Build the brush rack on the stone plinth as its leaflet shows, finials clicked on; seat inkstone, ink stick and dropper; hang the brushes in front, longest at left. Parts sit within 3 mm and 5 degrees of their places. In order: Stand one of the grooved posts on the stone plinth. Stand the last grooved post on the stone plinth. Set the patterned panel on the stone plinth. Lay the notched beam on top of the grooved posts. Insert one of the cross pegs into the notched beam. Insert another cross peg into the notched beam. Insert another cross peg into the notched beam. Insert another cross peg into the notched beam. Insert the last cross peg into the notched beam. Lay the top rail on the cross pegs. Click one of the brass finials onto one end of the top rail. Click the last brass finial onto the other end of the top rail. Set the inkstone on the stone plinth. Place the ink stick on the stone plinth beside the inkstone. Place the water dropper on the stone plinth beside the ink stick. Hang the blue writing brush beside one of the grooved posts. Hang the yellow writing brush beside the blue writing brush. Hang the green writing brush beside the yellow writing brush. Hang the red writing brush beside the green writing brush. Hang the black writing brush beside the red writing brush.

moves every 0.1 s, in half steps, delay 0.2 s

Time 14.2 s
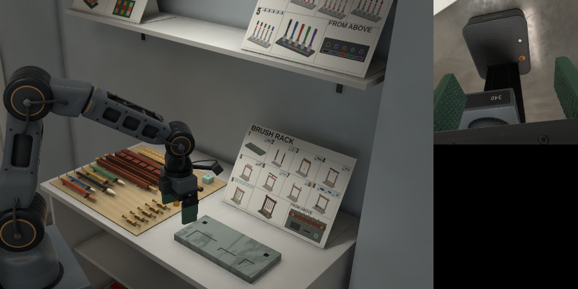C525 R482673524501600500552500415094e405591508

hold
B500500502
B500500507
B499500514
B499500522
B499500529
R500500502 B498500535
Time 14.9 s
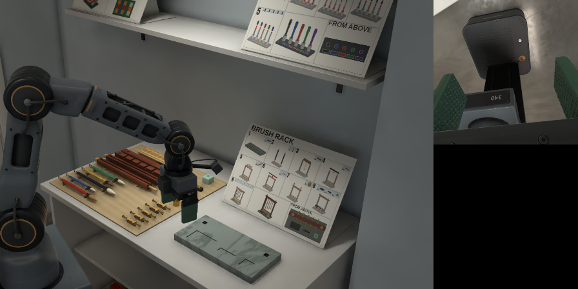C525 R481673526500600500554500416094e405591509

B498500541
B498500547
B497500553
B497500558
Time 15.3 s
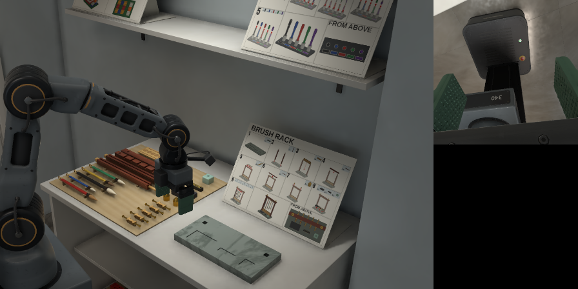C525 R477673536501600500562500421094e403591511

B497500563
B497500568
B496500572
R498500500 B496500576
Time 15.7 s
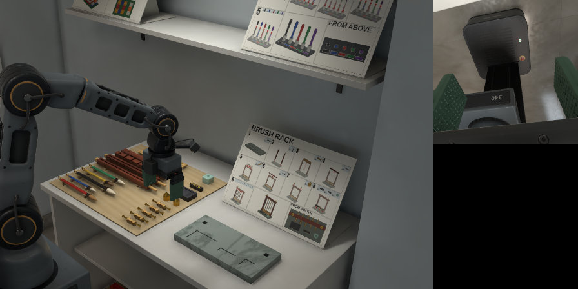C525 R468673552501600500574500433094e399591514

B496500579
B496500581
B496500583
B496500586
